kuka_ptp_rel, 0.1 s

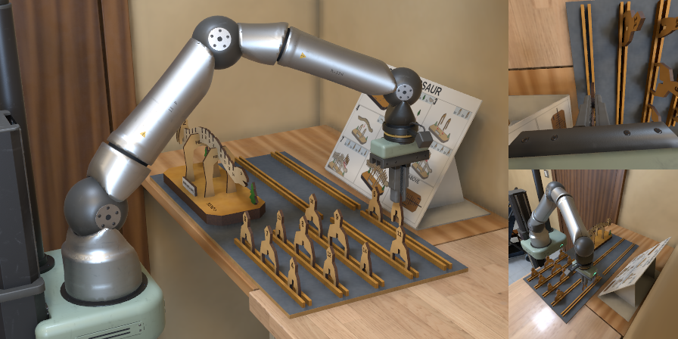R joints -8 39 -32 78 21 69 63, 624 -118 105, 0 0 -100, -100 -3 0, 5. Torso joints 513. Base. Camera -283 -1441 750, 38 86 -34, 91 -42 -3

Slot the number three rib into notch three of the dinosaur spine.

PTP_REL {A1 -2.25, A2 -2.49, A3 0.41, A4 2.44, A5 -1.37, A6 -0.43, A7 -0.85}
GRIP(0.3)
